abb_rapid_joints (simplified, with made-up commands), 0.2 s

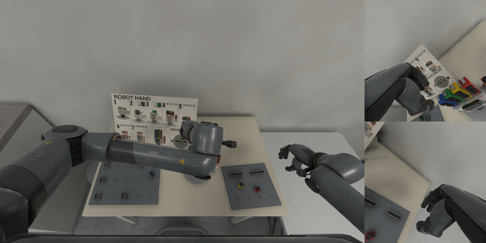R joints -36 59 -1 122 31 -39 29, 392 -424 177, -1 0 -100, 100 -1 -1, 33, tips 17 22 124, 26 71 125, 6 72 124, -13 40 67. L joints 53 26 -82 117 20 -109 97, 436 -27 267, -3 20 -98, -99 -12 1, 33, tips 17 -22 124, 26 -72 125, 6 -71 124, -13 -40 66. Torso joints 853. Base. Head 0 53. Camera 125 1 800, 61 0 -79, 0 -100 0
T_ROB_R: MoveAbsJ [-36.2,58.9,-1.3,122.0,31.4,-39.3,28.6], v10, fine, tool0;
T_ROB_R: g_MoveTo 32.7;
T_ROB_R: Set_thumb [16.6,22.2,123.6];
T_ROB_R: Set_index [25.7,71.2,124.6];
T_ROB_R: Set_middle [5.6,71.5,124.3];
T_ROB_R: Set_ring [-13.1,40.4,66.8];
T_ROB_L: MoveAbsJ [52.9,26.2,-81.8,117.3,20.2,-109.1,97.4], v10, fine, tool0;
T_ROB_L: g_MoveTo 33.5;
T_ROB_L: Set_thumb [16.9,-21.8,123.7];
T_ROB_L: Set_index [25.8,-72.0,124.8];
T_ROB_L: Set_middle [5.6,-71.5,124.4];
T_ROB_L: Set_ring [-13.1,-40.5,66.1];
Set_torso [852.9];
Set_base [0.0,0.0,0.0];
Set_head [0.0,52.6];

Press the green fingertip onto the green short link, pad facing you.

T_ROB_R: MoveAbsJ [-36.2,59.0,-1.3,122.0,31.3,-39.4,28.7], v10, fine, tool0;
T_ROB_R: g_MoveTo 33.1;
T_ROB_R: Set_thumb [16.6,22.3,123.6];
T_ROB_R: Set_index [25.3,70.6,124.5];
T_ROB_R: Set_middle [5.6,71.0,124.3];
T_ROB_R: Set_ring [-13.1,40.4,66.9];
T_ROB_L: MoveAbsJ [47.9,36.6,-82.0,122.1,16.8,-104.4,99.8], v400, fine, tool0;
T_ROB_L: g_MoveTo 33.2;
T_ROB_L: Set_thumb [16.6,-21.5,123.4];
T_ROB_L: Set_index [25.9,-72.8,124.8];
T_ROB_L: Set_middle [5.6,-71.2,124.5];
T_ROB_L: Set_ring [-13.3,-40.3,66.1];
